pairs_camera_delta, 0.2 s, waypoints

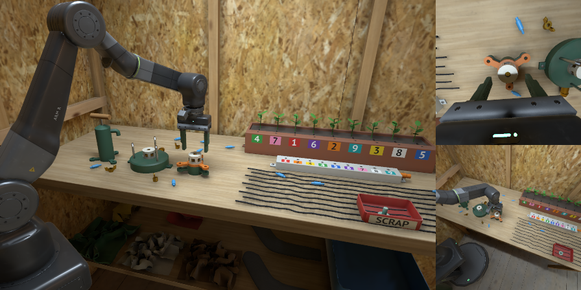R -82 9 994, -1 93 38, -97 -10 24, 72. Base. Camera 1341, 0 -93 -38

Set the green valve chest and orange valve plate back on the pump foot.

position x=+0 y=+13 z=+5
